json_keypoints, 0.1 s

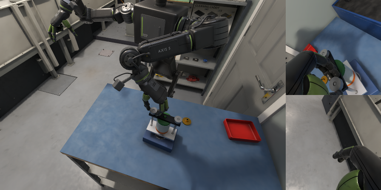R 438 -377 271, -1 0 -100, 92 -39 -1, 96, tips 15 -12 123, 24 105 124, 6 106 125, -10 40 66, -21 39 60. L 534 283 201, 0 0 -100, 14 -99 -1, 24, tips 14 -27 124, 24 -66 125, 7 -66 125, -10 -43 56, -22 -42 51. Base. Camera 829 422 639, -57 -37 -74, -57 82 2
{"right": {"points": [438.9, -377.6, 390.6, 384.5, -354.6, 271.1, 491.4, -399.7, 270.1], "thumb": [15.1, -12.3, 123.0], "index": [23.9, 105.4, 124.4], "middle": [6.1, 106.3, 125.3], "ring": [-9.9, 39.7, 66.2], "little": [-21.4, 39.2, 59.6]}, "left": {"points": [534.7, 282.3, 320.5, 537.2, 261.1, 200.4, 531.2, 304.7, 200.6], "thumb": [14.4, -27.1, 124.2], "index": [24.0, -65.7, 124.6], "middle": [6.6, -66.4, 125.2], "ring": [-10.5, -42.9, 55.9], "little": [-21.8, -41.6, 50.6]}, "base": [0.0, 0.0, 0.000]}

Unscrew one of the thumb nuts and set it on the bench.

{"right": {"points": [438.9, -377.0, 390.6, 384.5, -354.1, 271.1, 491.3, -399.3, 270.1], "thumb": [14.9, -12.0, 123.1], "index": [23.1, 105.6, 124.3], "ring": [-9.9, 39.8, 66.1], "little": [-21.2, 38.5, 60.1]}, "left": {"points": [534.1, 282.9, 320.6, 527.5, 259.2, 200.4, 539.9, 308.2, 200.7], "thumb": [13.4, -23.1, 124.2], "index": [24.0, -69.7, 124.6], "middle": [6.6, -71.4, 125.2], "ring": [-10.7, -43.2, 55.8], "little": [-21.0, -40.8, 51.2]}, "base": [0.0, -0.1, 0.000]}
